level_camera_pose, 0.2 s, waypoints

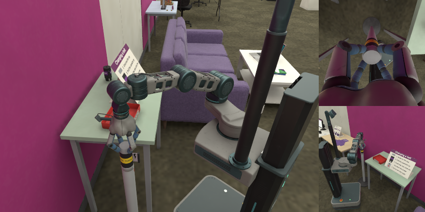R -146 678 699, 0 100 0, 80 0 61, 48, tips 0 -34 156, 33 0 156, 0 34 156, -34 0 156. Base. Camera 833, 0 56 83, 100 0 0
R464669425500600500580500561048t500500500i500500500m500500500r500500500 B500500500

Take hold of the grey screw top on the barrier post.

R464669425500600500580500560034t500522490i465500481m500464480r536500481
